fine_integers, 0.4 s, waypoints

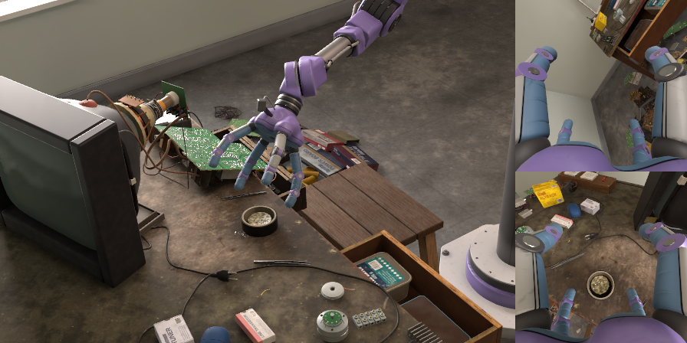R 795 -533 138, 81 -14 -58, -52 -63 -58, 180, tips 0 -100 180, 99 0 180, 0 99 180, -99 0 180. L 708 276 183, 80 -51 -32, -59 -77 -26, 195, tips 0 110 179, 110 0 179, 0 -110 179, -110 0 179. Camera 2106 158 1198, -73 -38 -57, -41 91 -8
79458,-53273,13846,-22812,11776,-12727,17970,0,-9989,17964,9921,-3,17980,-23,9941,17997,-9949,-17,17983,70824,27639,18253,22084,-9880,17247,19540,0,10979,17881,10987,3,17877,-1,-10986,17877,-10987,-1,17877

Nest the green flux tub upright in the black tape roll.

75839,-52633,19198,-22808,11758,-12694,19540,0,-10989,17864,10973,-3,17858,-23,10993,17871,-11000,-17,17855,70826,27634,18251,22095,-9878,17250,19540,0,10979,17881,10987,3,17877,-1,-10986,17877,-10987,-1,17877
